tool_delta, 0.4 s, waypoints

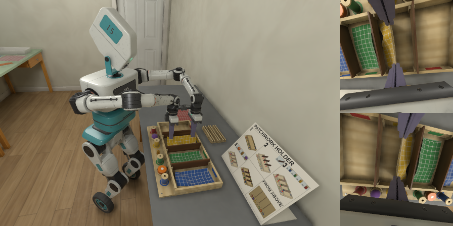R 59 731 869, 2 99 -11, 22 -11 -97, 2. L 204 730 902, 3 99 -11, -22 11 97, 2. Base. Camera 803, 4 53 84, 100 -7 0

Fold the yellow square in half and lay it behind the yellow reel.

R499496502499500500500 L500504503501500501499
